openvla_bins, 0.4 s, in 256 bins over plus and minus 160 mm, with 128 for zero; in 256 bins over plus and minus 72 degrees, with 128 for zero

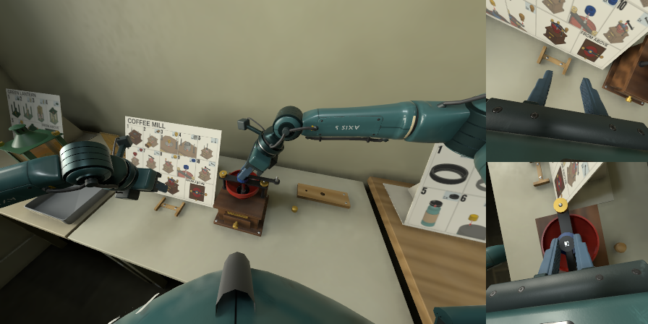R 2 32 500, -47 57 68, 27 -64 72, 22. L -258 76 473, 4 35 93, 100 4 -5, 46. Base. Head -2 41. Camera 559, 0 -75 -66

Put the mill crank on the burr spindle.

128 127 128 128 128 128 77 131 86 93 128 127 129 87 128 128 128 128 128
